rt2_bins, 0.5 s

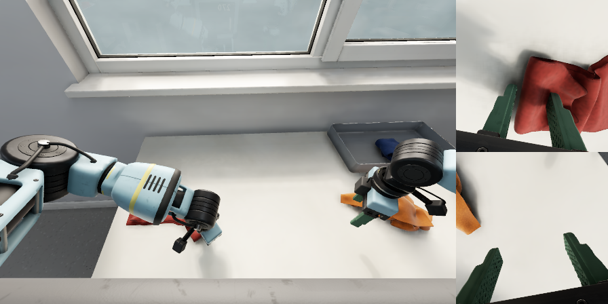R 372 -356 902, 0 0 -100, -87 49 0, 70. L 362 78 777, 12 10 -99, 77 62 15, 35. Base. Head 0 48. Camera 156 0 1379, 67 0 -74, 0 -100 0

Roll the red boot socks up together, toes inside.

0 128 128 128 128 128 128 92 131 130 128 134 121 128 198 128 128 128 128 128
